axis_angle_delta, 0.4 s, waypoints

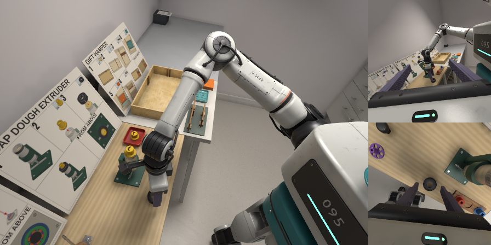R 459 -222 53, 1 0 -100, 3 -100 0, 74. L 347 101 348, 22 -97 -7, -97 -21 -10, 128. Base. Camera 497 73 721, -21 -65 -73, -98 19 12

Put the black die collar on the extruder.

right position: 0.0 -0.1 -3.7
base: 0.0 0.0 0.0
